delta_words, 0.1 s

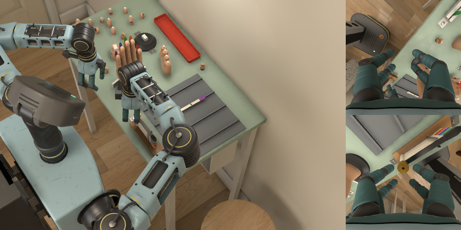R -146 1361 860, -9 100 0, 1 0 -100, 36, tips 19 -26 130, 19 27 131, -19 21 131, -19 -21 131. L -279 1332 976, 0 100 0, 32 0 95, 35, tips 19 25 131, 19 -26 131, -19 -26 131, -19 26 131. Base. Camera 2227, 0 85 53, 100 1 0

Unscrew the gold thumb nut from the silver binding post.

R up 2 away 5 cw 12 close 5t500503501i500497500m500502500r500498500 L right 0 open 1t500500500i500500500m500500500r500500500 B500500500
